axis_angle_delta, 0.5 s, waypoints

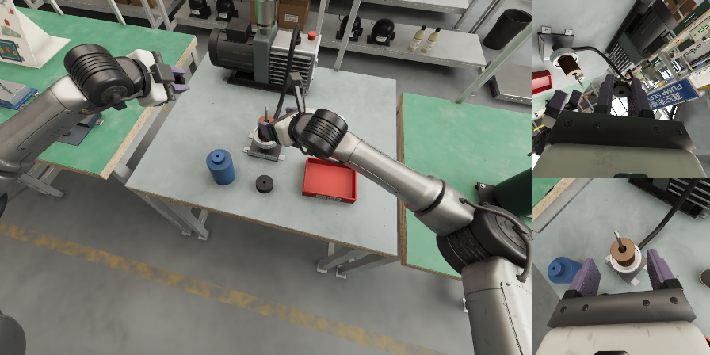R 619 86 170, 55 62 -56, 75 -66 0, 74. L 601 323 261, 76 -23 -60, 64 42 65, 24. Camera 222 16 621, 45 12 -88, 25 -97 0

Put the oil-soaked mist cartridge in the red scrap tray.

right position: 3.8 4.4 -6.0; rotation: -0.02 0.06 -1.00 0.5
left position: 0.0 0.0 0.0; gripper: 0.0
